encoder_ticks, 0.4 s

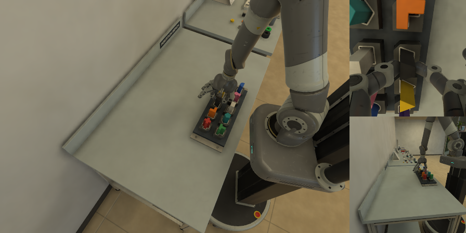R joints 30 27 -22 142 37 18 -77, 274 -253 101, 2 -1 -100, 96 -30 2, 18, tips 0 -22 175, 30 95 176, 0 19 178, -30 100 175. Torso joints 882. Base. Camera 416 411 927, 7 -52 -85, -98 -19 3
2385,2351,1799,3665,2472,2255,1168,18,0,-22,175,30,95,176,0,19,178,-30,100,175,882,0,0,2048

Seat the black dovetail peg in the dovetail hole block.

2380,2347,1794,3666,2467,2259,1171,22,0,-25,175,30,95,176,0,22,178,-30,99,175,881,0,0,2048
